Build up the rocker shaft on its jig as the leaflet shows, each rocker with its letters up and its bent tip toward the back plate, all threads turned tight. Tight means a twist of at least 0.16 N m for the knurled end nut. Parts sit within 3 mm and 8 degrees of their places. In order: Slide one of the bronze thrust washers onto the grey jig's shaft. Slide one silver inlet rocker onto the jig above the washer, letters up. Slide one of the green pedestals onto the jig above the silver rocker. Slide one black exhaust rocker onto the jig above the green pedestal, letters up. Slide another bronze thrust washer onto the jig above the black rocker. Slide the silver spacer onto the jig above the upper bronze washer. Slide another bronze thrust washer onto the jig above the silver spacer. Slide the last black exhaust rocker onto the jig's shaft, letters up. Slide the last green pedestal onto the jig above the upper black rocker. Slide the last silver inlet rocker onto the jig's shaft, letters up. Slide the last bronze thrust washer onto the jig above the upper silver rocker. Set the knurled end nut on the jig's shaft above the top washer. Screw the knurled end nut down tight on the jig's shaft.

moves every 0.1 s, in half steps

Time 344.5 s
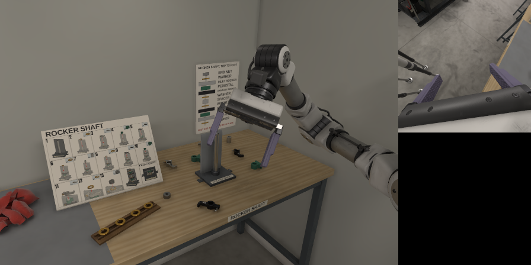C523 R520571379464577448407470520110e595584454

hold
B502502500
B507507500
B514513500
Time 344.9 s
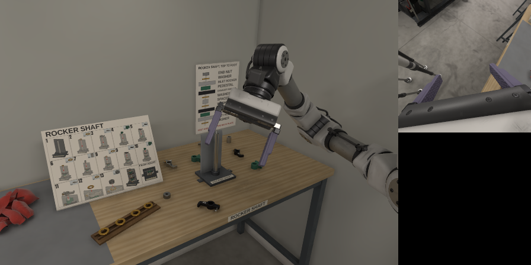C523 R518571380463577448407469520110e593584455

B521520500
B526527501
B531532501
B536535500
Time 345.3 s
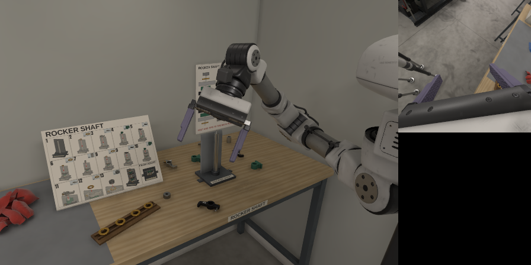C523 R504571384464577448407469520110e578584460

B539538500
B541540500
B541541501
B540540501
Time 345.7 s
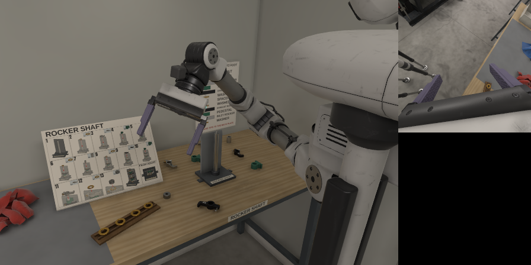C523 R478571393464577448407470520110e555584468

B538538501
B536535500
B532532500
B527527500
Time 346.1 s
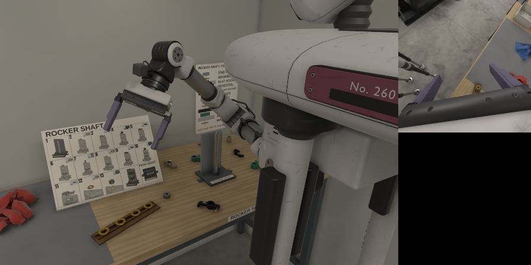C523 R458571400464577448407470520110e534584474

B521521500
B514514500
B507507500
hold
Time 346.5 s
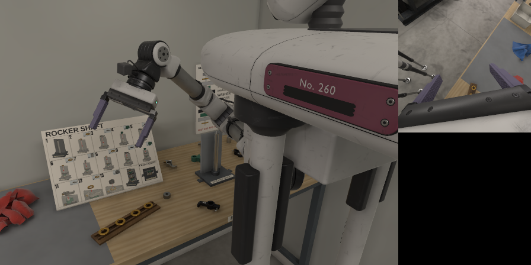C523 R450571402464577448407470520110e525584477

hold
hold
hold
hold
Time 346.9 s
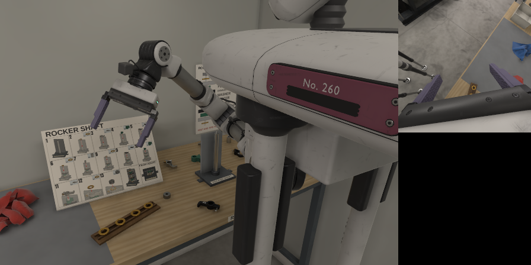C523 R451571402464577448407470520110e525584477

hold
R495498498501500502500
R488498496501498508500e501494502
R480498493502496512500e503492501
R473496491505494518500e500490500
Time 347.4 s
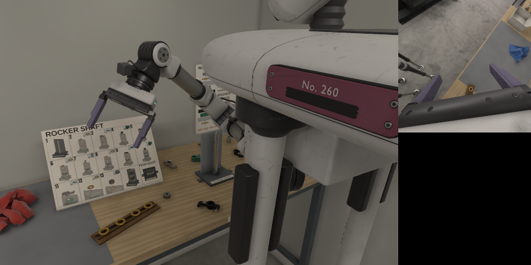C523 R448571402461576448408465518110e525583477

R465492488507494523500e500486500
R458490486506492528500e504482500
R452488486510490532500e504478500
R445486485512488538500e504476500
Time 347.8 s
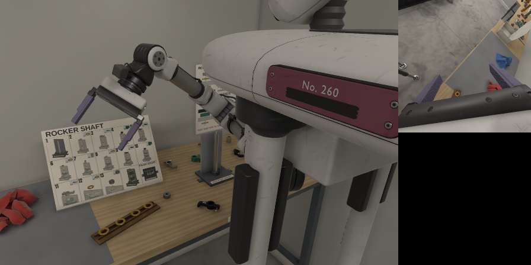C523 R440569399449570449416446510110e525579477

R442482482516486543500e502474499
R442480482520484548500e504472499
R441476480524482553500e506472500
R441472480529478558500e508468499
